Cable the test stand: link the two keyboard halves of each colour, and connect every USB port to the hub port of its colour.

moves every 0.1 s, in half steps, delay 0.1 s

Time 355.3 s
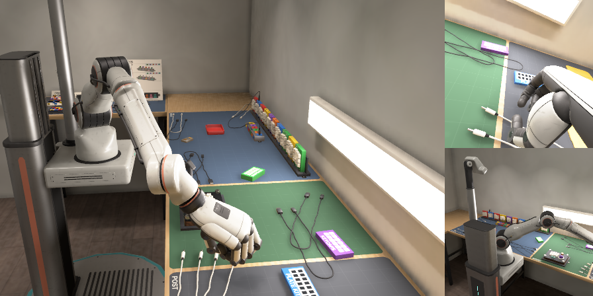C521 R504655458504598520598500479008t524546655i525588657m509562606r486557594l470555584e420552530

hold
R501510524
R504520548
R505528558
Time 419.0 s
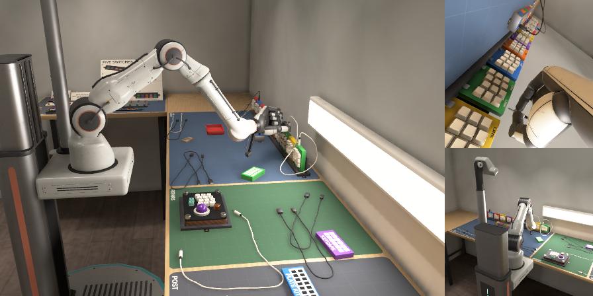C521 R575633669599507513488496599000t526554655i526576657m509564588r485562578l468560571e452547602

hold
R498498498493500511500
R496498496488500522500
R494496497487500524500t503517489i503487492m500500501r500500501l501500501
R494500497487500524500t504520487i504484490
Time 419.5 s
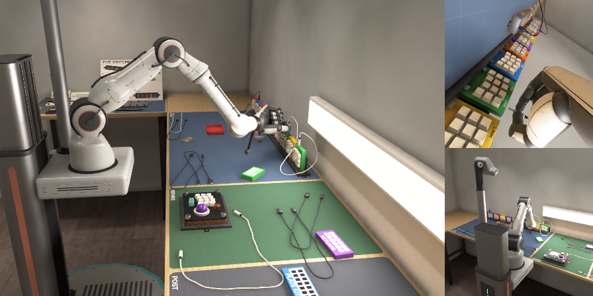C521 R575634669598515512488500599000t526554655i526576657m509564588r485562578l468560571e450544601

R496502496492500515500t504523485i504481488
R498504496497500506500t504525483i505478486
Rt505528481i506476484
Rt504525484i504479487m500501499r500500499
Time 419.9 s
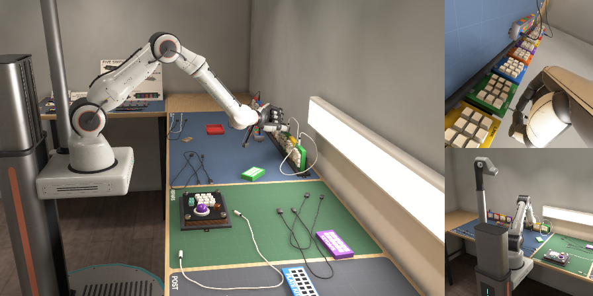C521 R574636669596527510488505599000t526554655i526576657m509564589r486562579l468560572e448540601

Rt504521487i504483490m500501497r500501497l500501498
R500498500t503517490i503487493
Rt502515491i502488494m500500499r500500499l501500500
R500498500m500500502r500500501
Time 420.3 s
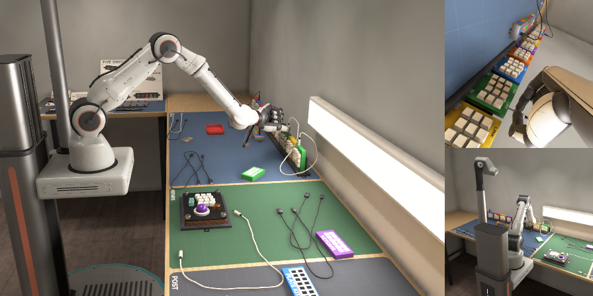C521 R574636669596527510488505599000t526554655i526576657m509565586r486562577l468561570e448540601

hold
R498498498
R498500498
R498502498
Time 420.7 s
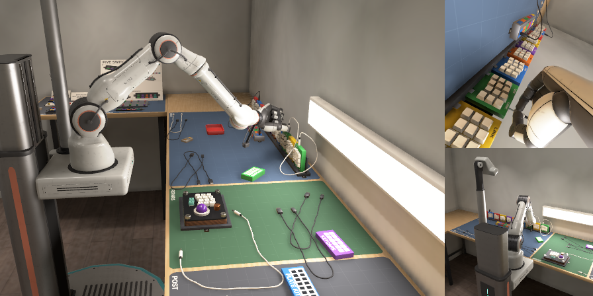C521 R574636669596527510488505599000t525554655i526576657m509565588r486562578l469560571e448541601

hold
Rt503518488i503485491m500499501r499499501l501499501
R498500498t504521486i504482489
Rt504524485i504480487
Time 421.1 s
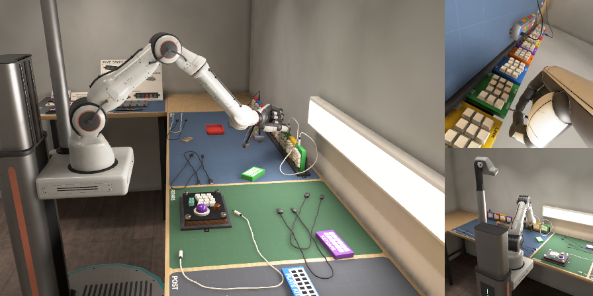C521 R574637669596527510488505599000t525554655i527576657m510565588r486562579l469560571e448541601

Rt505527482i504477484
Rt506529480i506475482
Rt506530479i506473481
R498502498508500503500
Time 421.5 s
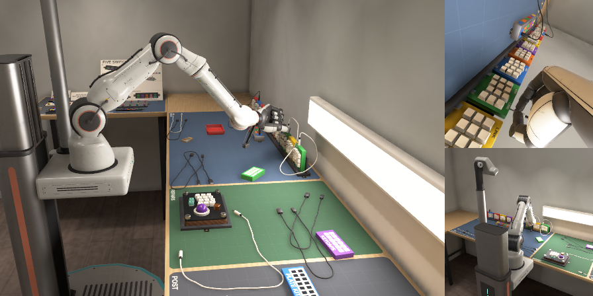C521 R574637669596527510488505599000t525554655i526576657m510564589r485561580l469559572e448541601

R500508496513500505500
R500514496508500503500
R498516498504500502500
R496516498
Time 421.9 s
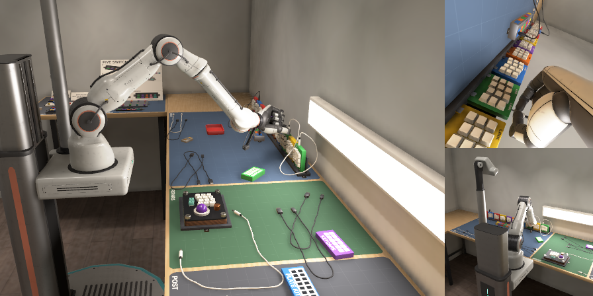C521 R575638668595528512488499599000t525554655i526576657m510564589r485561580l469559572e450542600

R496520498
R498524498
R498524498
Rt504529481i506472479
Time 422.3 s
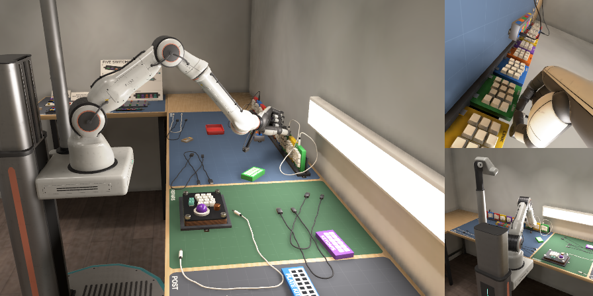C521 R575640668595528512488499599000t525554655i526576657m510564589r485561580l469559572e450544601

hold
hold
hold
R498514498
R498508498
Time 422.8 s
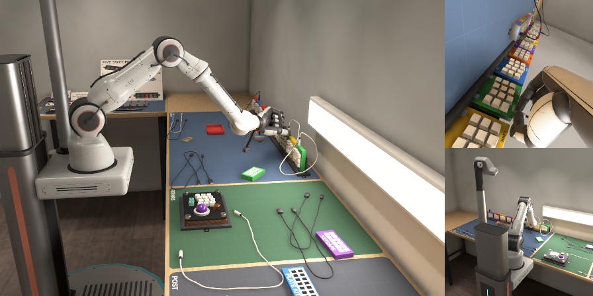C521 R575640668595528512488498599000t524555655i526577657m510564589r485561580l469559572e451544601

R498502498
R498498498
R498496498
hold
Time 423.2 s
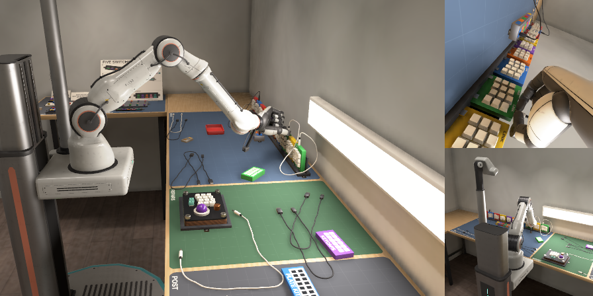C521 R575640668595529512488499599000t524555655i527577657m510564589r485561580l469559572e450543601

Rt504526484i505475482m500501499r500501499l500501499
Rt503522487i504478485m500501497r500501497l500501498
Rt503518490i504482488l500501498
Rt502513492i503486491r500501498
Rt501507496i502493496r500501500
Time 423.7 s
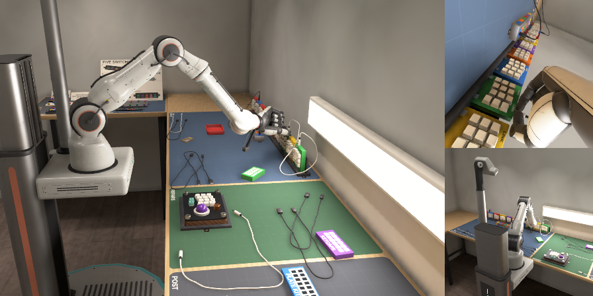C521 R575640668595529512488499599000t524554655i526576657m510565586r485562577l468560570e450543601

Rt499500500i499499500m500500501r500500501l500500501
R498512496t498500500i496501499
Rt501498500i499502500
Ri499503500
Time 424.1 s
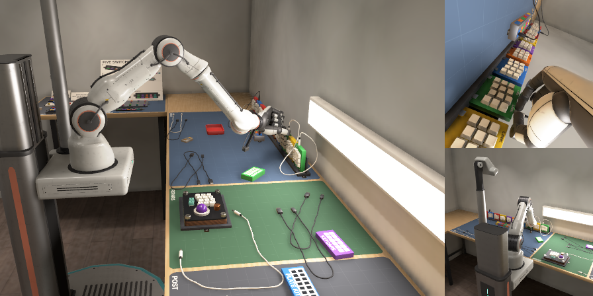C521 R574639668595528512488498599000t524553655i528577657m510565587r486562578l467560571e450543601

Rt500497500i499503500
Rt500495500i499508500m500498507r500499502l501498504
Ri498508500m500496510r500497509l502497508
Rt500497500i498507500m499499508r500495508l502497509
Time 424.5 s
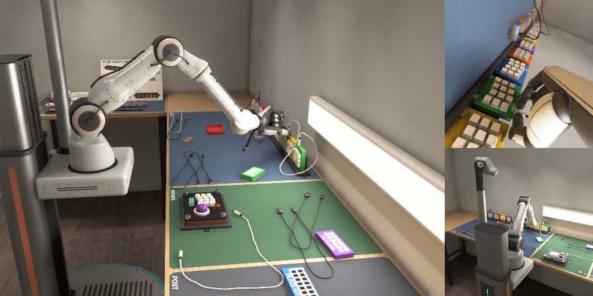C521 R574640668595529512488499599002t524549655i527583657m510563591r486561580l468559573e450543601

Rt500498500i498504500m499500509r500498508l501499504
Ri499500500m500500508r500501505l500500502
Rt500501500i500497500m500500507r500500506l501499505
Rt501505499i501496498m500500503r500499504l501499504
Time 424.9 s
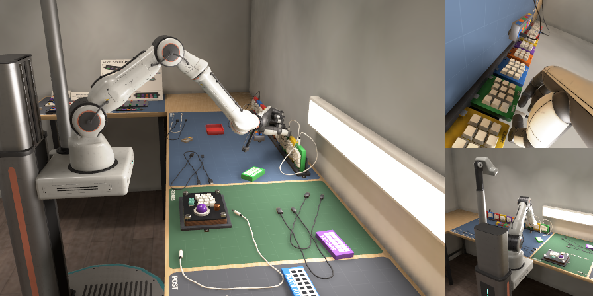C521 R574640668595529512488499599006t524547655i525588657m509562603r486558590l469557580e450543601

Rt502510497i502492496m500500497r500499498l501500500
R494496497t501508497i501494497m500500495l501501496
R487494495r500500496
R477490497m500500496r500500496l501501497
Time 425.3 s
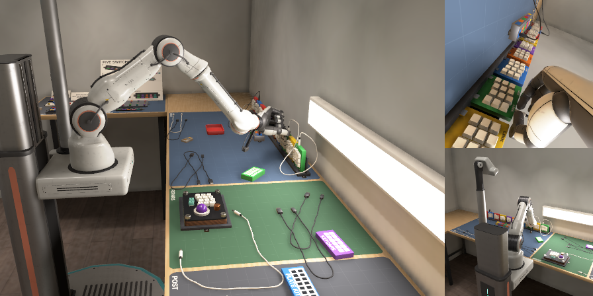C521 R574640668595529512488499599000t525554653i526581654m509562600r486557589l470557580e450543601

R469484496t499494503i499504503m500499505r500500503l500498504
R459476493m500500507r500500506l501498504
R448466490r500501505l500498504
R455466491r500500502l500500502
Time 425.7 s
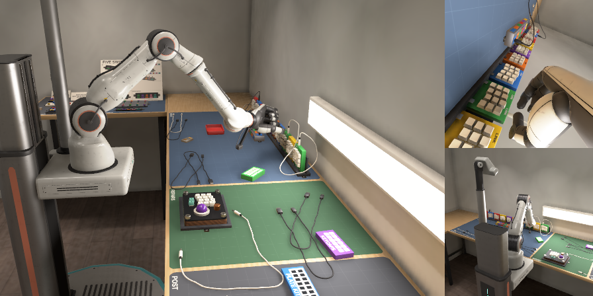C521 R566636667595528512488499599001t524551655i525584657m509561605r486557593l470555583e446538600

R477480495
hold
Rt501500500
hold
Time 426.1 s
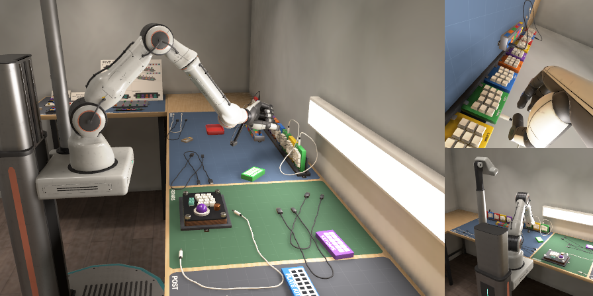C521 R562633667595529512488499599002t524549655i525584657m509561605r486557594l470555585e441533599

R487494495t500495500i499505500
R471490489500500502500
R457484477501502508500
R451482459502508514500i500501500
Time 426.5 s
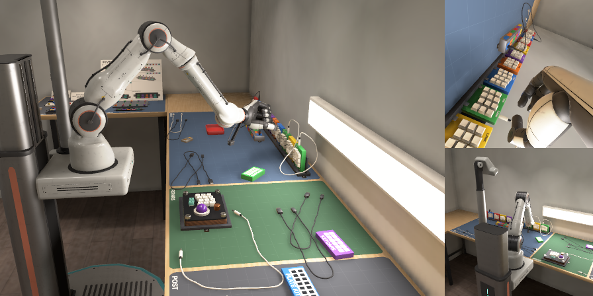C521 R558632665595530512488498599009t524545655i525589657m509562606r486557594l470555585e440531598

R455484445504516520500
R468490437509522525500
R482494434511524527500
R490498435511526527500
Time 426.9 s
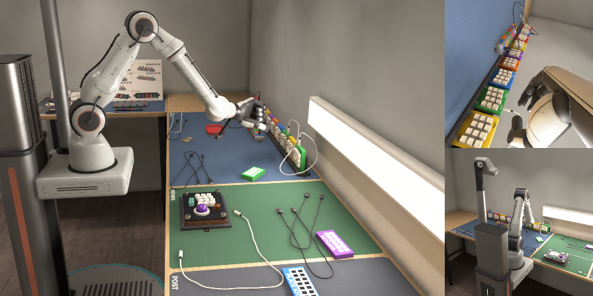C521 R550630653590544503501493600010t524544655i525589657m509562606r486557594l470555585e430523593

R494500434513528525500
R496500436513528523500
R500500436513528523500
R505500437513528523500
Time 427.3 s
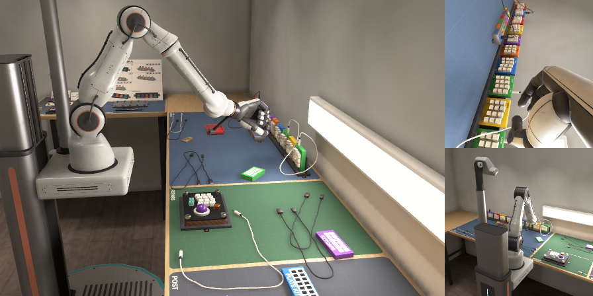C521 R548631639580560491522485596010t524544655i525589657m509562606r486557594l470555585e425519589

R507502437513528521500
R507504439514528518500
R509502437514530518500
R509502439514530516500
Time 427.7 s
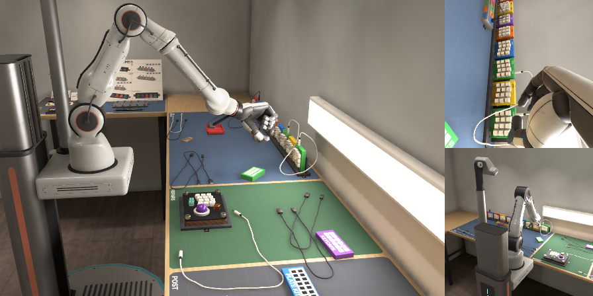C521 R549633625566573483545480587010t524544655i525589657m509562606r486557594l470555585e423517585

R511504438514530516500
R513506438514530516500
R513504440514528514500
R513504440516528514500
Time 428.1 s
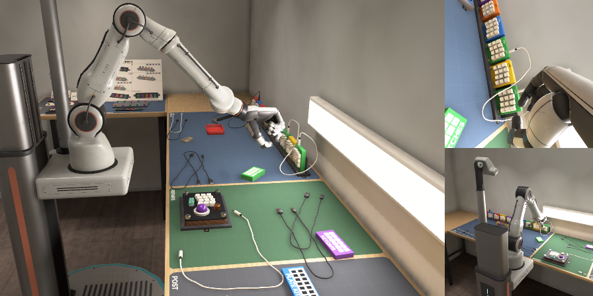C521 R551635611551583478566478572010t524544655i525589657m509562606r486557594l470555585e423517583

R515504440516530514500
R515506440516530514500
R515506440516530512500
R517508438516530512500
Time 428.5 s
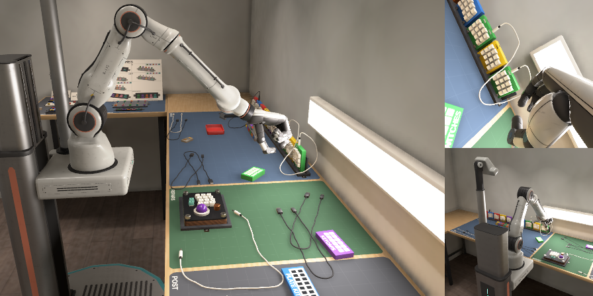C521 R554637599537591480582478552010t524544655i525589657m509562606r486557594l470555585e425518580

R517506440516530512500
R517506440515530510500
R519506439517530510500
R521508437517530510500
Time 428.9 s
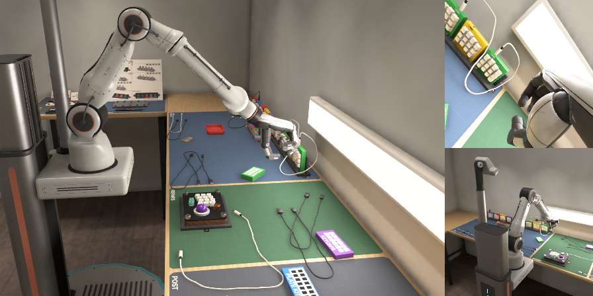C521 R557640587524596485594481529010t524544655i525589657m509562606r486557594l470555585e429519577

R523508437517530510500
R522508435517530510500
R522508435517530508500
R524510435517532508500
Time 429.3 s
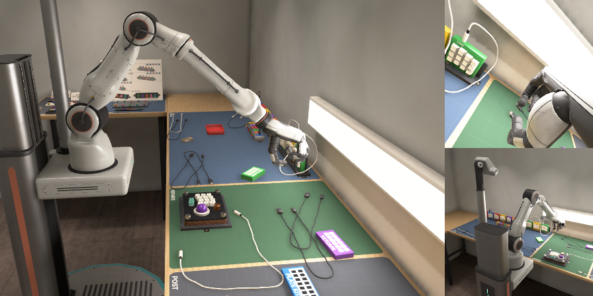C521 R561643575513599494599487504010t524544655i525589657m509562606r486557594l470555585e434523574

R525512437517532506500
R527512440517530506500
R529514440517530506500
R533516442517530506500
